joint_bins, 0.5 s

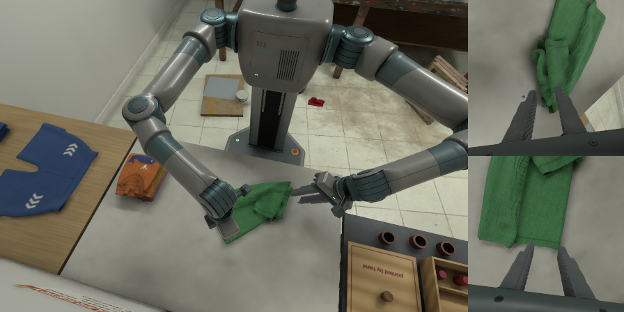R joints 86 16 -88 77 -94 90 -73, 688 -44 74, 1 0 -100, 72 69 1, 41. L joints 90 57 -100 114 -69 57 35, 518 175 80, -9 -55 -83, -21 -81 55, 33. Torso joints 647. Base. Camera 882 56 875, -50 -15 -85, -25 97 -2

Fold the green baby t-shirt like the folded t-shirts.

125 128 126 126 126 125 127 82 115 133 129 127 134 109 133 59 128 128 128 128
